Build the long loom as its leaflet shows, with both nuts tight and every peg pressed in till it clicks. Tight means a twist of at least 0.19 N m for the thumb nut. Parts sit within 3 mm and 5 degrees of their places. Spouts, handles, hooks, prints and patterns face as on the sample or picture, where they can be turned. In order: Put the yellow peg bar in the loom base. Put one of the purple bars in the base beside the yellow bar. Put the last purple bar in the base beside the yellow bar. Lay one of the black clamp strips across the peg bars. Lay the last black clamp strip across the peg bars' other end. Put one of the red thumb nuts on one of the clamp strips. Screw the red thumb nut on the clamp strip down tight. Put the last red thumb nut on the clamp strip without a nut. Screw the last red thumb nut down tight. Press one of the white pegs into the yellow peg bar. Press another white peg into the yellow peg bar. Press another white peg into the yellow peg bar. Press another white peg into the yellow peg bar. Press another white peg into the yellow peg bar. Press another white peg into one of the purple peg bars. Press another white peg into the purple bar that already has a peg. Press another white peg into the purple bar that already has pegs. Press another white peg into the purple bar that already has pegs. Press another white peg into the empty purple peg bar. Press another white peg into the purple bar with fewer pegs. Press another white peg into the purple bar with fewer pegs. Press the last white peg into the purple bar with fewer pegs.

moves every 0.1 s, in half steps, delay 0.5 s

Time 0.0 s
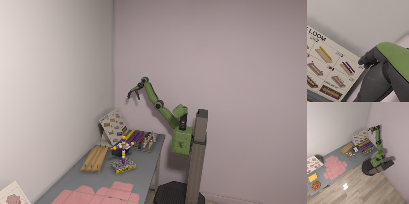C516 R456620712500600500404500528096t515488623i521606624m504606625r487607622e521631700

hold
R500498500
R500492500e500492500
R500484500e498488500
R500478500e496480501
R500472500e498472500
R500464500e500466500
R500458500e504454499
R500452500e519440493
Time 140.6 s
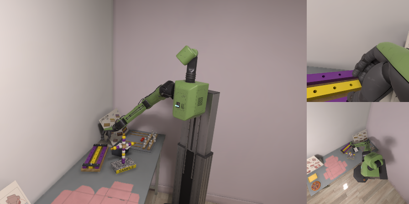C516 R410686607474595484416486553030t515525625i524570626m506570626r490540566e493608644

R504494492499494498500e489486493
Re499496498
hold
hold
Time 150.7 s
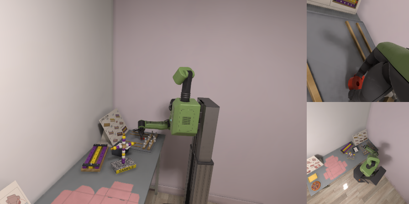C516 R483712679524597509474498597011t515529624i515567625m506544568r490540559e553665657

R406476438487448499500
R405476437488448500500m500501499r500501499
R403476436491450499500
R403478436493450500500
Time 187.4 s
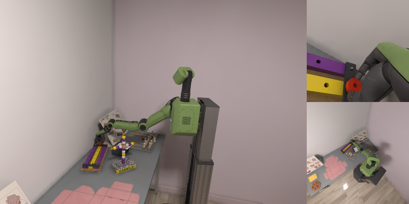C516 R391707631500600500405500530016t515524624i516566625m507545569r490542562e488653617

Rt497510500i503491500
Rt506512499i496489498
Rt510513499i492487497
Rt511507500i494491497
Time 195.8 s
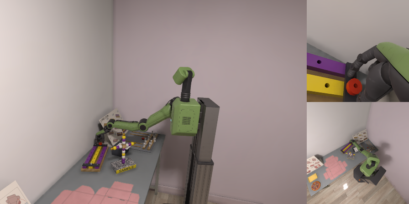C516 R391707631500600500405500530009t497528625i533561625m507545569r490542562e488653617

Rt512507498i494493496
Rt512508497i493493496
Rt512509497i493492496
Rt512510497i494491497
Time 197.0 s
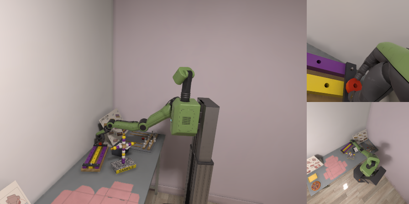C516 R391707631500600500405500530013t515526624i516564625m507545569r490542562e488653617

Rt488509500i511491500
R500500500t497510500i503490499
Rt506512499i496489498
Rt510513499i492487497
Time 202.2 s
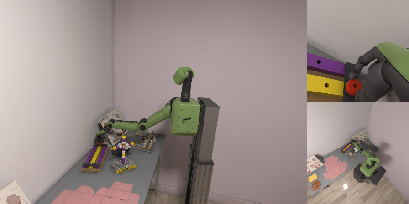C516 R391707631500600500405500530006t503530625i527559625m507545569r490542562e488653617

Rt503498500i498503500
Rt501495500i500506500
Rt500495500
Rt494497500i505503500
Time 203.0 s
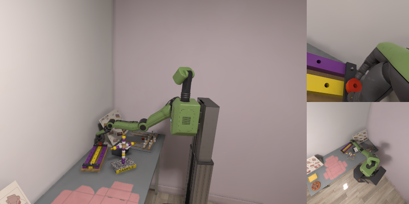C516 R391707631500600500405500530018t515523624i516567625m507545569r490542562e488653617

Rt504512499i497489498
Rt510513499i493487497
Rt511507500i493491497
hold
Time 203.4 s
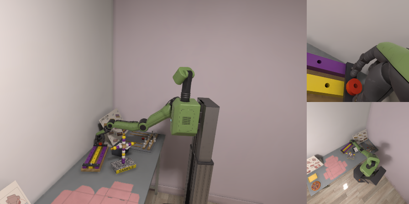C516 R391707631500600500405500530016t501524625i530566625m507545569r490542562e488653617

Rt510506499i494493497
Rt511507498i494493496
Rt512507498i493493496
Rt513508497i493492496
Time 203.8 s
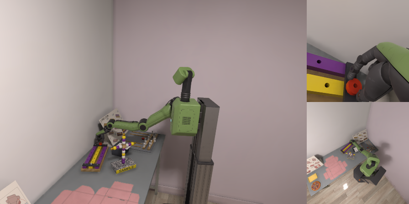C516 R391707631500600500405500530003t500533624i530557625m507545569r490542562e488653617

Rt513509497i493491496
Rt512511497i494490497
Rt510512497i495489497
Rt504499500i496502500
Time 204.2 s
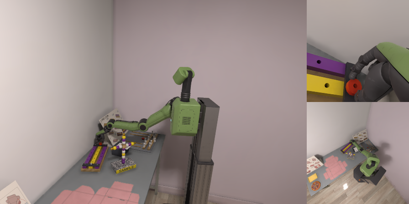C516 R391707631500600500405500530007t503530624i527560625m507545569r490542562e488653617

Rt502496500i498504500
Rt501495500i500505500
Rt498497500i504504500
Rt491500500i510500500
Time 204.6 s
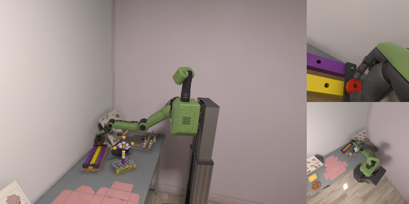C516 R391707631500600500405500530013t512526624i518564625m507545569r490542562e488653617

Rt485505500i515495500
Rt484508500i514492500
Rt491509499i508492499
R500500500t501510499i500490498
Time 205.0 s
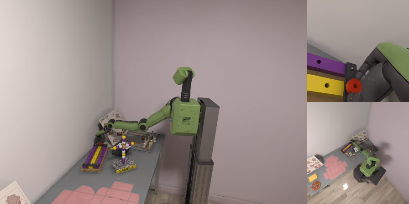C516 R391707631500600500405500530020t515522624i515569625m507545569r490542562e488653617

Rt508512499i494488497
Rt510512499i492488497
Rt510507500i493492498
Rt511507499i494492497
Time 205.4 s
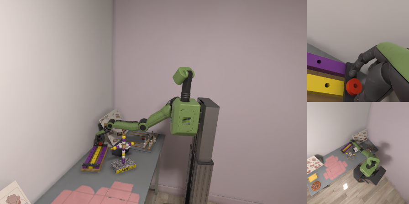C516 R391707631500600500405500530013t498526625i532564625m507545569r490542562e488653617

Rt511507499i494492496
Rt512507498i493492496
Rt513508498i493492496
Rt514509497i493492496
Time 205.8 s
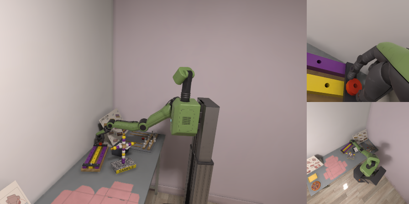C516 R391707631500600500405500530004t500532624i530558625m507545569r490542562e488653617

Rt513511497i494490496
Rt512512497i495489496
Ri496488497
Rt502498500i497503500
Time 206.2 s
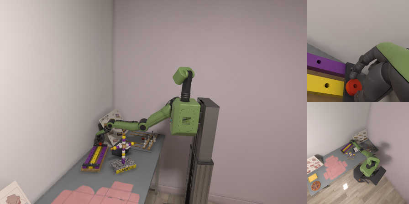C516 R391707631500600500405500530009t504529624i525561625m507545569r490542562e488653617

Rt501495500i499505500
Rt499495500i502505500
Rt494498500i507502500
Rt487502500i513498500
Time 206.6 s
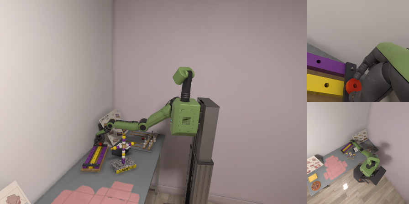C516 R391707631500600500405500530014t514525624i517564625m507545569r490542562e488653617

Rt483507500i515493500
Rt488509500i511492500
Rt497510499i503491499
Rt506512499i496489498
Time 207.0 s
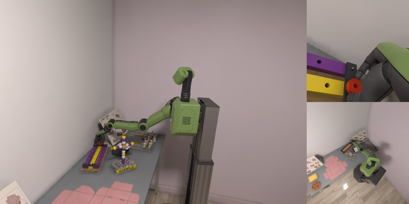C516 R391707631500600500405500530021t514521624i516569625m507545569r490542562e488653617

R500500500t510513498i492487496
Rt511507500i494491498
Ri494493497
Rt511506499i494493497
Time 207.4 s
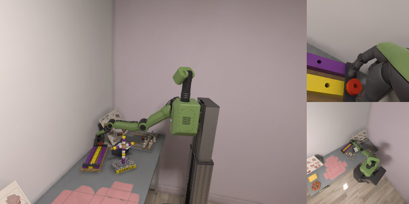C516 R391707631500600500405500530011t497528625i533562625m507545569r490542562e488653617

Rt512507498i494493496
Rt513507498i493493496
Rt514508497i493492496
Rt514509498i493492497
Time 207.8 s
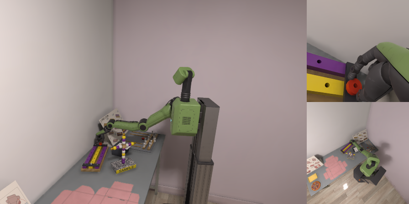C516 R392707631500600500405500530004t500532624i529558625m507545569r490542562e488653617

Rt513510498i494491497
Rt513511498
Rt508497500i496503500
Rt507495500i498506500
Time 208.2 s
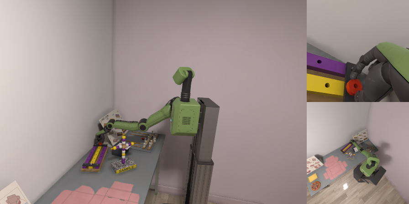C516 R391707631500600500405500530008t503530624i526560625m507545569r490542562e488653617

Rt507494500i499506500
Rt500496500i503505500
Rt490501500i510500500
Rt484506500i515495500
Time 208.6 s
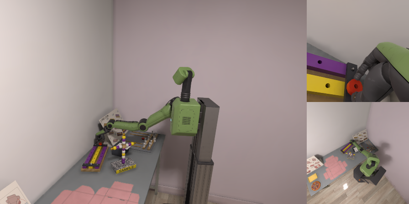C516 R391707631500600500404500530012t508526624i517563625m507545569r490542562e488653617

Rt485509500i514492500
Rt493509500i507491500
Rt503511500i499489499
Rt510513499i493487497
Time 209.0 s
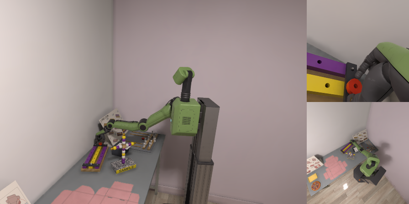C516 R391707631500600500405500530021t513521624i518570625m507545569r490542562e488653617

Rt512508500i493490497
hold
Rt511506500i493492497
Rt512507499i493493496
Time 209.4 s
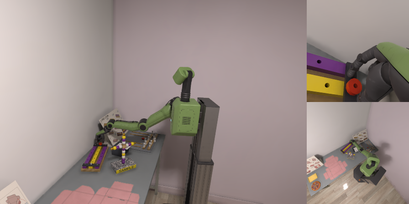C516 R391707631500600500405500530008t497529624i533561625m507545569r490542562e488653617

Rt513507498i492493496
Rt515507498i492493496
Rt517508498i493492496
Rt518509498i494492497
Ri495491497
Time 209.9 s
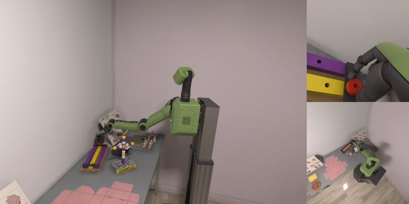C516 R392707631500600500405500530004t500532624i529558625m507545569r490542562e488653617

Rt514510498
Rt513506499i498495498
Rt512498501i498503500
Rt512494501i498507500
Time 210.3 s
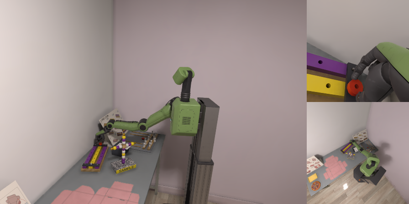C516 R391707630500600500404500529008t500530623i523561625m507545569r490542562e488653617

hold
hold
hold
hold
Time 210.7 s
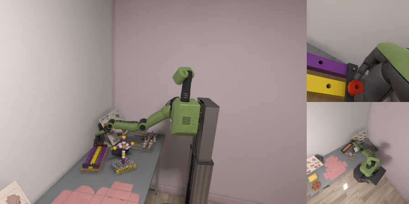C516 R391707630500600500404500529012t503526623i517563625m507545569r490542562e488653617

hold
Rt500501501i500502501m500499503r500499502
Rm499499504r500499504
Rt500500501i500503500
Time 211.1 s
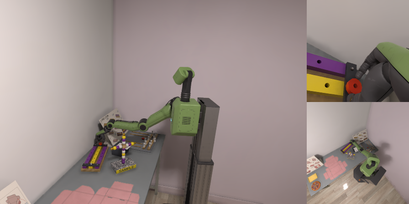C516 R391707631500600500405500530021t515521624i515569625m507545569r490542562e488653617

R500494500
R501484498m500500501
R501484498m500500501
R500492500
R500498500
hold
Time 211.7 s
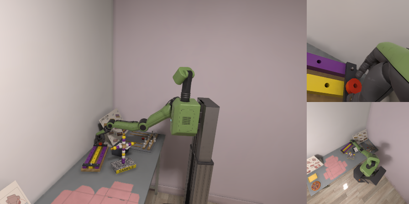C516 R391707631500600500405500530021t515521625i515572626m506543573r490541566e488653617

hold
Rt500499500i500502501m500500501
Rt500491501i501510502m500501513
Rt500480501i502518502m499517537
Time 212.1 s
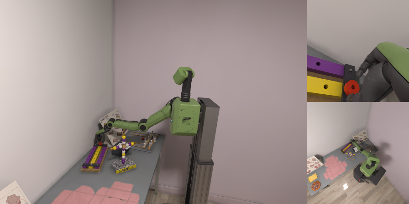C516 R392705631500600500405500530023t515520625i515573625m506543574r490541566e488653617

Rt500472498i506525499m499540547
Rt500476497i506520498m500555536
Ri506514497m502548515
Rm501528502
Ri502503499
hold
